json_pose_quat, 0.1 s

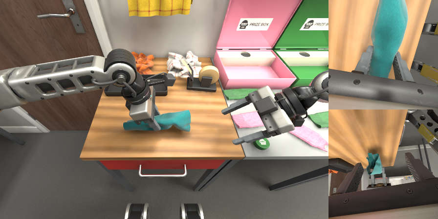R 333 -191 897, 0 71 -70, -99 -10 -9, 84. L 370 24 864, 0 -31 -95, -100 0 0, 39. Base. Head 0 52. Camera 115 0 1248, 62 0 -79, 0 -100 0
{"right": {"position": [0.333, -0.191, 0.897], "rotation": [0.288, -0.695, 0.608, 0.255], "gripper": 0.084}, "left": {"position": [0.370, 0.024, 0.864], "rotation": [0.113, 0.699, -0.698, 0.111], "gripper": 0.039}, "base": [0.000, 0.000, 0.000], "head": [0.000, 0.908]}

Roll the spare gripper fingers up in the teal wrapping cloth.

{"right": {"position": [0.338, -0.186, 0.902], "rotation": [0.313, -0.679, 0.602, 0.280]}, "left": {"position": [0.372, 0.024, 0.878], "rotation": [0.155, 0.691, -0.689, 0.154], "gripper": 0.029}}
